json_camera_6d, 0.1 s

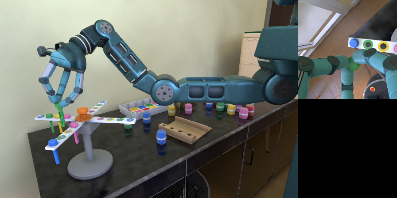R -250 3 521, -28 96 -7, 58 23 78, 12, tips 0 -8 147, 16 9 151, -16 9 151. Base. Camera 475, -4 -95 -32
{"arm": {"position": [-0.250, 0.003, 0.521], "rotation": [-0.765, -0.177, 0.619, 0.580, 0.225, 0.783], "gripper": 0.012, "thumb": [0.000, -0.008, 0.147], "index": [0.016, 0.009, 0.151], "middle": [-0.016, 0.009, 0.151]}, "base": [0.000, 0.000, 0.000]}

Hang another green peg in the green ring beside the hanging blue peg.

{"arm": {"position": [-0.254, 0.009, 0.523], "rotation": [-0.765, -0.177, 0.619, 0.581, 0.225, 0.783], "gripper": 0.000, "thumb": [0.000, -0.008, 0.147], "index": [0.001, 0.000, 0.142], "middle": [0.000, 0.000, 0.142]}, "base": [0.000, 0.000, 0.000]}
